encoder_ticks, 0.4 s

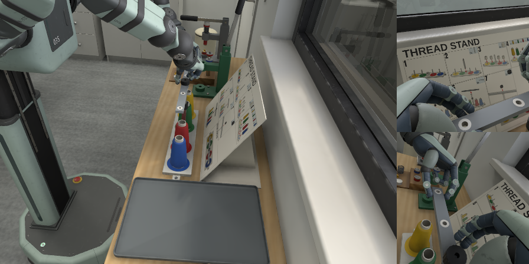R joints 128 19 33 100 -4 -21 -36, 493 -4 1011, -28 25 -93, 66 75 1, 38, tips 13 14 105, 20 65 105, 5 64 105, -8 34 55. L joints 122 58 37 121 6 9 -22, 495 130 993, -1 -71 -70, -100 1 0, 21, tips 13 -22 105, 20 -56 106, 6 -57 105, -8 -34 55. Torso joints 754. Base. Camera 558 -788 1430, -1 78 -62, 100 6 7
3505,2262,2425,3185,2006,1813,1639,38,13,14,105,20,65,105,5,64,105,-8,34,55,3437,2709,2474,3426,2115,2148,1793,21,13,-22,105,20,-56,106,6,-57,105,-8,-34,55,754,0,0,2048

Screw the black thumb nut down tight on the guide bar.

3405,2182,2421,2935,1889,1449,1446,34,13,15,105,20,64,105,5,62,105,-8,34,55,3438,2710,2474,3428,2116,2149,1792,21,13,-23,105,20,-57,105,6,-56,105,-8,-34,55,754,0,0,2048
